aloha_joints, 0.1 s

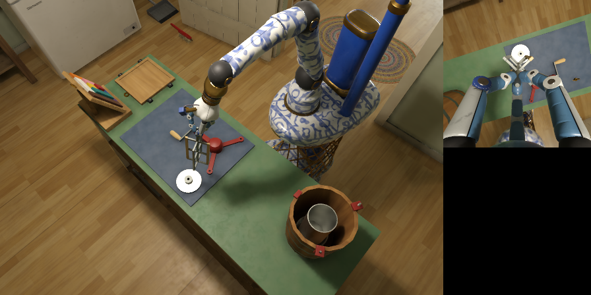R joints 7 11 12 90 -7 56 132, 583 17 407, 40 -3 -92, -52 -83 -20, 4, tips 0 -10 146, 10 6 145, -8 5 145. Torso joints 577. Base. Camera 794 578 1333, -23 -43 -87, -84 54 -4
[0.118, 0.190, 0.210, 1.567, -0.126, 0.985, 2.297, 0.03, 0.000, -0.010, 0.146, 0.010, 0.006, 0.145, -0.008, 0.005, 0.145, 0.577, 0.000, 0.000, 0.000]

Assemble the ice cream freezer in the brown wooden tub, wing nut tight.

[0.086, 0.107, 0.252, 1.599, -0.085, 1.012, 2.226, 0.00, 0.000, 0.005, 0.138, -0.006, -0.005, 0.134, 0.008, -0.005, 0.134, 0.577, 0.000, 0.000, 0.000]
